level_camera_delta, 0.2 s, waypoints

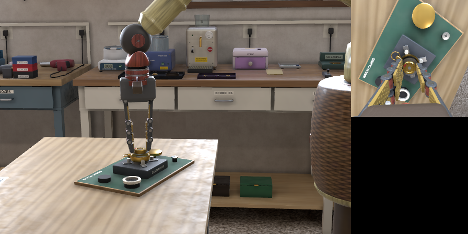R -102 405 1432, 1 100 -1, 99 -1 11, 31. Camera 492, 0 23 97, 100 2 0

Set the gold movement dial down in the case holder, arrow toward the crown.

R500510502500500500496
